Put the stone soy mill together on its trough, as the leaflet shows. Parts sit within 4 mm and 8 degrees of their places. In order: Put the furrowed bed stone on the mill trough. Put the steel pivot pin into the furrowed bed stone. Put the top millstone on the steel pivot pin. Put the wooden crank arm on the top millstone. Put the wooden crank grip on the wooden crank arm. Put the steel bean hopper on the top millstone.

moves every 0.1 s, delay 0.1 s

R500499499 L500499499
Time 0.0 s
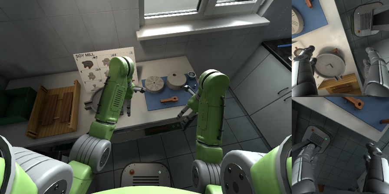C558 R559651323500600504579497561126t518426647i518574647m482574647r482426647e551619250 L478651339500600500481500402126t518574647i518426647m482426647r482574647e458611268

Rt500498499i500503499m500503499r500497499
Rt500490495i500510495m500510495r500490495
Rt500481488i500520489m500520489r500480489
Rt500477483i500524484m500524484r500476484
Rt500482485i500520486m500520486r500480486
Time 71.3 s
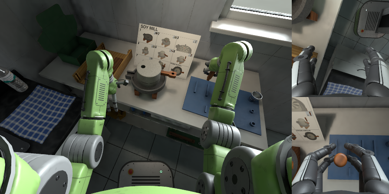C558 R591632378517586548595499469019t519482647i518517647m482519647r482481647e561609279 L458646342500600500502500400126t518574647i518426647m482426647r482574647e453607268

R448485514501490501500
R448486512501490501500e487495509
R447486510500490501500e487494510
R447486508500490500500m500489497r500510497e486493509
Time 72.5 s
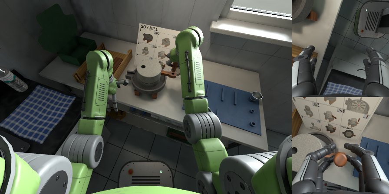C558 R542626387504586551600500493019t519482647i518517647m482518647r482481647e546604286 L459646342500600500502500400126t518574647i518426647m482426647r482574647e453607268

hold
hold
R500501497501500500500
R500503496502500500500r500513496
R500506496m500488495
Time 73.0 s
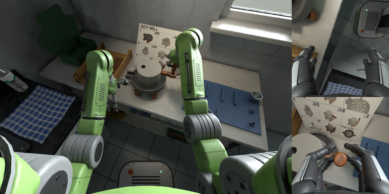C558 R542627387503586551600500493019t519482647i518517647m482518647r482481647e546605285 L459646342500600500502500400126t518574647i518426647m482426647r482574647e453607268

R501509498r500513495
R500511499r500514495
R500512500
R500510500
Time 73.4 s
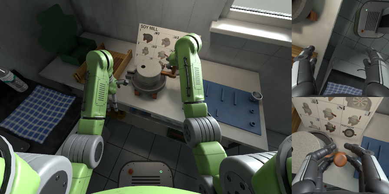C558 R542631386503585552600500494019t519482647i518517647m482518647r482481647e547607283 L459646342500600500502500400126t518574647i518426647m482426647r482574647e453607268

R501509499m500487495r500514495
hold
hold
Rr500515495
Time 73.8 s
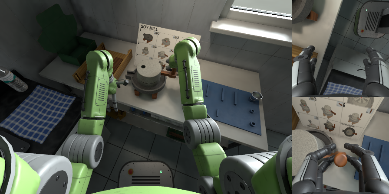C558 R542634386503585552600500493019t519482647i518517647m482518647r482481647e547609282 L459646342500600500502500400126t518574647i518426647m482426647r482574647e453607268

hold
Rt500498500i500503500m500489495r500512495
Rt500492500i500508500m500496496r500506496
Rt500489500i500511500m500501497r500501497
Rm500502497r500498497
Rm500503499r500496499
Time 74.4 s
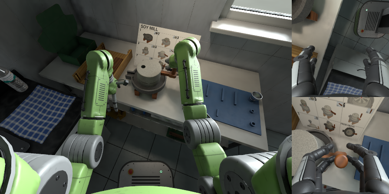C558 R542634386503585552600500493036t519474647i518525647m482521645r482481645e547609282 L459646342500600500502500400126t518574647i518426647m482426647r482574647e453607268

Rm500504500r500495500
Rm500506502r500493502
Rm500506503r500493503
R500498499r500495502
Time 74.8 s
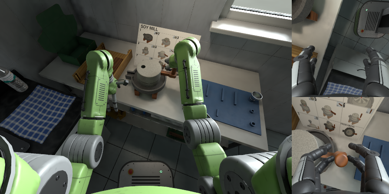C558 R542634386503585552600500493041t519471647i518529647m482525645r482475645e547609282 L459646342500600500502500400126t518574647i518426647m482426647r482574647e453607268

R499489496r500497501
R499479493m500501500
R499471490
R501467488t500498500i500502500m500503500r500497500e500490502
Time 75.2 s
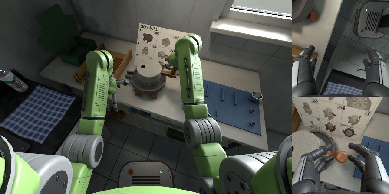C558 R542628385503585552600500493041t519471647i518529647m482529647r482471647e547607282 L459646342500600500502500400126t518574647i518426647m482426647r482574647e453607268

R506464487t500492500i500508500m500508500r500492500e501491503
R515466487t500487500i500513500m500513500r500487500e504494504
R533477488500502500500t500484500i500517500m500517500r500483500e510502504 Le500500501
R549491489501505499500t500488500e515509501 Le500499501
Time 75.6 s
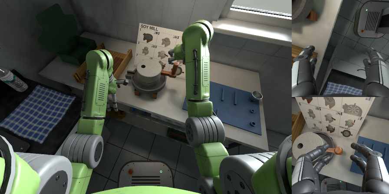C558 R546614380503585553600500494060t519461647i518537647m482538647r482462647e547603283 L459646342500600500502500400126t518574647i518426647m482426647r482574647e453607268

R557503490501507499500e517510495
R557511492502508499500e517511492
R556515493502508499500e516513493 Le500501501
R555516493502508499500e515513493
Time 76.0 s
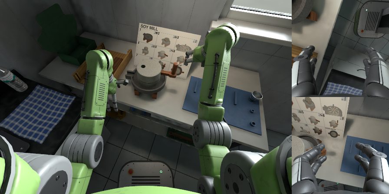C558 R568616377509584554599500484079t519452647i518547647m482548647r482452647e554607281 L458646342500600500502500400126t518574647i518426647m482426647r482574647e453607268

R555516493502508498500e514512494 Le500499501
R555518493502509498500e514512493
R555517492503509498500e514512494 Le500499501
R554518491503509499500
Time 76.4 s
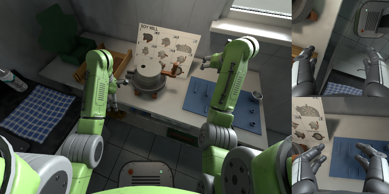C558 R592623374517582555596499472079t519452647i518547647m482548647r482452647e560612278 L458646342500600500502500400126t518574647i518426647m482426647r482574647e453607268

R554517491503509498500
R554518491502509498500
R553517490503508498500
R553517490503508499500
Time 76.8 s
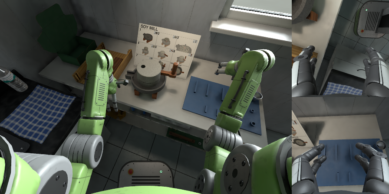C558 R615631371524580555592499461079t519452647i518547647m482548647r482452647e566616277 L458646342500600500502500400126t518574647i518426647m482426647r482574647e453607268

R553518489503509499500
R554518489503509498500
R554518488503509498500
R553517488503509498500
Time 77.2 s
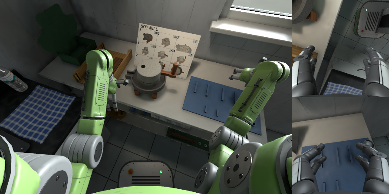C558 R637639367532578554587499450079t519452647i518547647m482548647r482452647e573618276 L458646342500600500502500400126t518574647i518426647m482426647r482574647e453607268

R553518487502509498500
R552518487502508498500
R549519489502507498500
R545521491502506498500
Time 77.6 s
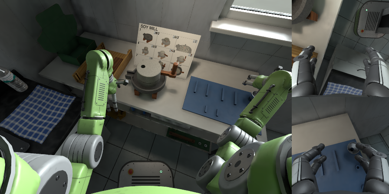C558 R657646363538576553581500442079t519452647i518547647m482548647r482452647e581618277 L458646342500600500502500400126t518574647i518426647m482426647r482574647e453607268

R535521494502504499500
R526520497501502499500
R515515500
R507511501
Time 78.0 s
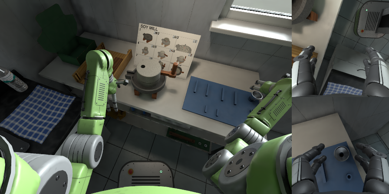C558 R674656360542575552578500437079t519452647i518547647m482548647r482452647e588618278 L458646342500600500502500400126t518574647i518426647m482426647r482574647e453607268

R501505501
hold
R499498500
hold
R499500500t500503500i500498500m500497500r500503500
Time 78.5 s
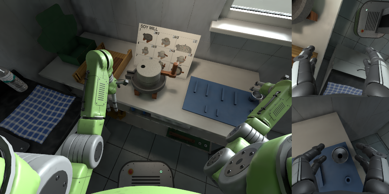C558 R675658360542574552578500437079t519452647i518547647m482548647r482452647e589618279 L458646342500600500502500400126t518574647i518426647m482426647r482574647e453607268

R500506502i500496500m500496500r500504500
R500513505500501500500t500507500i500491500m500490500r500510500
R502517506t500499500i500499500m500499500r500501500
R503517505t500504500i500494500m500494500r500507500
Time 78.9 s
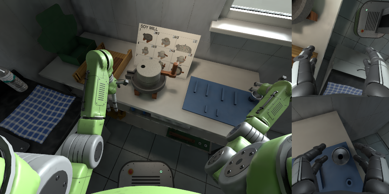C558 R675662362543575551577500436069t519457647i518542647m482542647r482458647e590618280 L458646342500600500502500400126t518574647i518426647m482426647r482574647e453607268

R503512503t500499500i500502500m500503500r500497500
R501508502m500502500r500498500
R500503500
hold
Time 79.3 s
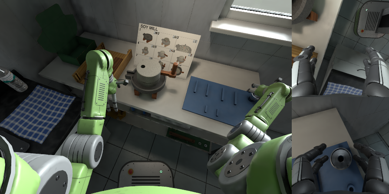C558 R677667364543575551577500436070t519456647i518543647m482543647r482457647e591618281 L458646342500600500502500400126t518574647i518426647m482426647r482574647e453607268

hold
Rt500502500i500497500m500497500r500503500
Rt500508500i500492500m500492500r500509500
Rt500512500i500488500m500488500r500512500
Rt500501500i500498500m500498500r500502500
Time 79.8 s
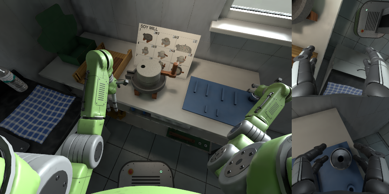C558 R677667364543574551577500436066t519459647i518541647m482541647r482459647e591618281 L458646342500600500502500400126t518574647i518426647m482426647r482574647e453607268

Rt500504499i500492499m500492499r500507499
Rt500507498i500489497m500487497r500513497
Rt500511498i500485497m500483497r500517497
hold
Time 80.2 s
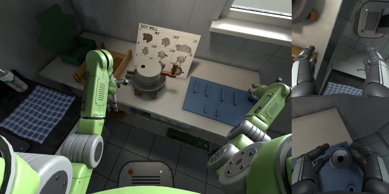C558 R677667364543574551577500436048t519467646i518531646m482536646r482464646e591618281 L458646342500600500502500400126t518574647i518426647m482426647r482574647e453607268

Ri500495499r500515497
Rt500496501i500509502m500495500r500504500
Rr500505501
Rm500493500r500506500
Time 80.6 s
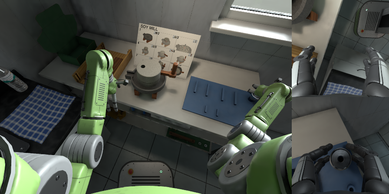C558 R677667364543574551577500436033t519473645i518522644m482536646r482465646e591618281 L458646342500600500502500400126t518574647i518426647m482426647r482574647e453607268

Ri500503501m500492500r500508500
Rm500491500
Rm500490499r500510499
R499498499
R499491499m500489498r500511498
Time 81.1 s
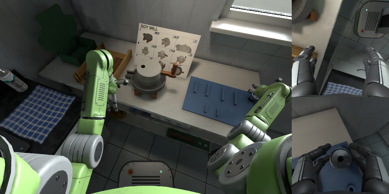C558 R677667364543574551577500436045t519469646i518531647m482535647r482464648e591618281 L458646342500600500502500400126t518574647i518426647m482426647r482574647e453607268

R498482500m500488498r500512498
R494472502m500487498r500513498
R486468503500499500500r500514497
R474464507501498500500m500486497r500515497
